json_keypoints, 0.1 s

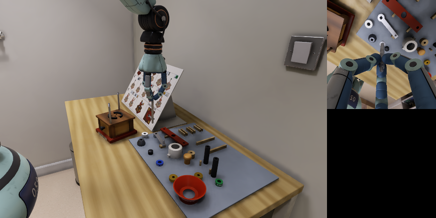R 484 106 200, -1 0 -100, 24 -97 0, 4, tips 0 -9 147, 8 5 146, -10 6 146. Base. Camera 210 -494 428, 43 81 -39, 89 -46 3
{"arm": {"points": [485.7, 106.8, 320.4, 481.3, 118.1, 200.4, 487.1, 94.6, 200.4], "thumb": [0.0, -9.2, 146.7], "index": [8.3, 4.9, 146.2], "middle": [-9.9, 5.8, 145.9]}, "base": [0.0, 0.0, 0.000]}

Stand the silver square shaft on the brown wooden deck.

{"arm": {"points": [457.4, 149.5, 328.5, 453.0, 159.6, 208.6, 457.6, 140.2, 208.5], "thumb": [0.0, -0.3, 142.0], "index": [-1.5, -1.1, 140.1], "middle": [0.4, -1.4, 139.6]}, "base": [-0.1, 0.0, 0.000]}
